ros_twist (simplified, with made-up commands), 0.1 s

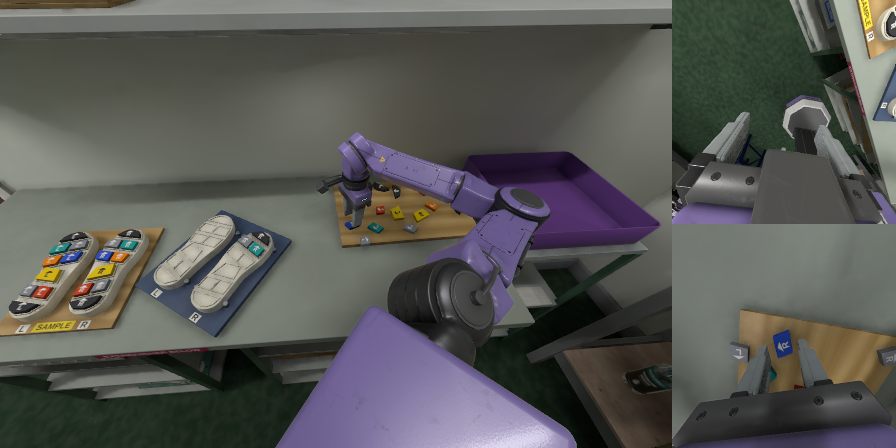R 348 -494 894, 0 0 -100, 89 -46 0, 39. L 484 332 1131, 0 0 -100, 0 -100 0, 94. Base. Head -54 48. Camera 96 -64 1418, 39 -54 -75, -81 -59 0

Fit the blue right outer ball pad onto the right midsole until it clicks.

right_twist: {linear: {x: -0.005, y: 0.008, z: -0.040}, angular: {x: 0.00, y: 0.00, z: 0.00}}
right_gripper: {position: 0.039}
left_twist: {linear: {x: 0.000, y: 0.000, z: 0.000}, angular: {x: 0.00, y: 0.00, z: 0.00}}
left_gripper: {position: 0.094}
cmd_vel: {linear: {x: 0.000, y: 0.000}, angular: {z: 0.00}}
head: {pan: 0.00, tilt: 0.00}
